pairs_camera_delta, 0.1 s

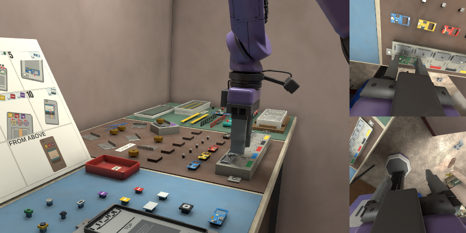R 511 -204 766, -4 98 21, 85 -8 52, 94. L 140 59 665, -3 98 22, 41 -18 89, 45. Base. Camera 252, 3 -98 -21

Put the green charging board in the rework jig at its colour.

R: position x=+0 y=+0 z=+1 | L: position x=+0 y=+14 z=-13 rotation rx=-0.4 ry=+0.0 rz=+0.0 grip=-4 | base forward=+0 left=+0 turn_left=+0.0
